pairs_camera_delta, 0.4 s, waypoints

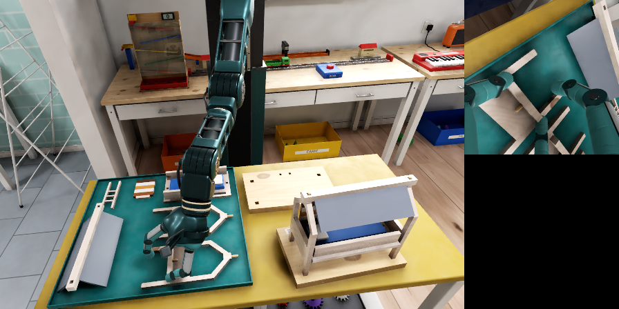R -160 230 647, -57 69 45, -50 -72 48, 62, tips 0 -50 152, 20 12 154, -39 23 153. Base. Camera 619, -4 -79 -61

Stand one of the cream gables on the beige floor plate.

position x=+0 y=+0 z=+0 grip=-31 thumb thumb_x=+0 thumb_y=+8 thumb_z=+0 index index_x=-20 index_y=-12 index_z=-10 middle middle_x=+15 middle_y=-8 middle_z=-3 | base forward=+0 left=+0 turn_left=+0.0
